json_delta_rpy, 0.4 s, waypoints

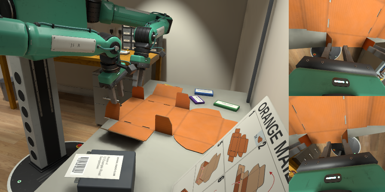R 490 -14 884, -4 25 -97, 17 -95 -25, 39. L 460 149 884, 4 -26 -97, 17 -95 26, 39. Base. Camera 1009 -572 1213, -53 75 -39, 81 59 3

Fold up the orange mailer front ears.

{"right": {"position": {"x": -2.8, "y": 19.3, "z": -27.3}, "rotation": {"roll": 9.3, "pitch": 2.0, "yaw": 0.0}, "grip": 0.25}, "left": {"position": {"x": 3.8, "y": -18.3, "z": -26.5}, "rotation": {"roll": -9.1, "pitch": -1.6, "yaw": 0.1}, "grip": 0.25}, "base": {"forward": -0.3, "left": -0.8, "turn_left": 0.0}}
